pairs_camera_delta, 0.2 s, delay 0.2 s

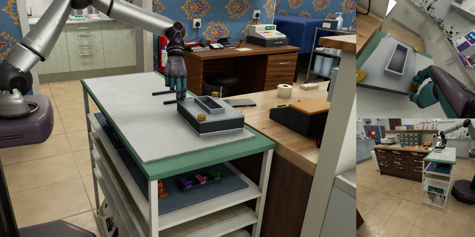R 8 -83 1079, -1 92 40, 5 40 -92, 17, tips 15 30 124, 24 62 125, 6 63 126, -10 42 60, -22 41 54. Base. Camera 1294, 2 -92 -40

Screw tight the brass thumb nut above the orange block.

position x=+0 y=-1 z=+1 rotation rx=-0.5 ry=+35.2 rz=+15.3 grip=-16 thumb thumb_x=+2 thumb_y=+15 thumb_z=-4 index index_x=-2 index_y=-9 index_z=-3 middle middle_x=+0 middle_y=-9 middle_z=-4 ring ring_x=+0 ring_y=+1 ring_z=-3 little little_x=+0 little_y=+1 little_z=-3 | base forward=+0 left=+0 turn_left=+0.0
